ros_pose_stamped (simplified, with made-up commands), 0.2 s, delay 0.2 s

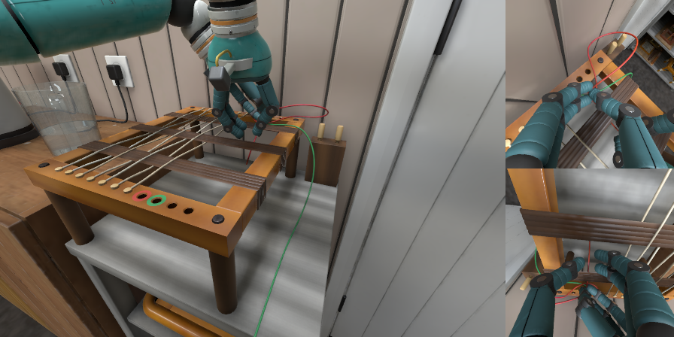R 548 102 153, 28 -4 -96, 3 100 -3, 13, tips 0 -16 146, 12 15 146, -12 15 146. L 633 90 156, 21 -58 -79, -84 -52 16, 0, tips 0 7 146, 12 -4 147, -12 -4 147. Base. Head 12 30. Camera 194 19 279, 85 18 -50, 21 -98 0
right_pose: {position: {x: 0.5478, y: 0.1018, z: 0.1533}, orientation: {x: 0.015, y: 0.990, z: -0.018, w: 0.141}}
right_gripper: {position: 0.0131}
right_thumb: {thumb_x: 0.0000, thumb_y: -0.0155, thumb_z: 0.1461}
right_index: {index_x: 0.0115, index_y: 0.0147, index_z: 0.1462}
right_middle: {middle_x: -0.0115, middle_y: 0.0146, middle_z: 0.1461}
left_pose: {position: {x: 0.6333, y: 0.0898, z: 0.1561}, orientation: {x: 0.838, y: -0.439, z: 0.239, w: 0.219}}
left_gripper: {position: 0.0000}
left_thumb: {thumb_x: 0.0000, thumb_y: 0.0068, thumb_z: 0.1465}
left_index: {index_x: 0.0115, index_y: -0.0038, index_z: 0.1475}
left_middle: {middle_x: -0.0115, middle_y: -0.0036, middle_z: 0.1474}
base: {forward: 0.0000, left: 0.0000, turn_left: 0.000}
head: {pan: 0.209, tilt: 0.524}

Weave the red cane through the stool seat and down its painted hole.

right_pose: {position: {x: 0.5482, y: 0.1007, z: 0.1528}, orientation: {x: 0.015, y: 0.990, z: -0.021, w: 0.140}}
right_gripper: {position: 0.0136}
right_thumb: {thumb_x: 0.0000, thumb_y: -0.0156, thumb_z: 0.1450}
right_index: {index_x: 0.0115, index_y: 0.0152, index_z: 0.1462}
right_middle: {middle_x: -0.0115, middle_y: 0.0152, middle_z: 0.1461}
left_pose: {position: {x: 0.6261, y: 0.0866, z: 0.1507}, orientation: {x: 0.838, y: -0.439, z: 0.190, w: 0.261}}
left_thumb: {thumb_x: 0.0000, thumb_y: 0.0007, thumb_z: 0.1439}
left_index: {index_x: 0.0115, index_y: 0.0011, index_z: 0.1451}
left_middle: {middle_x: -0.0115, middle_y: 0.0010, middle_z: 0.1456}
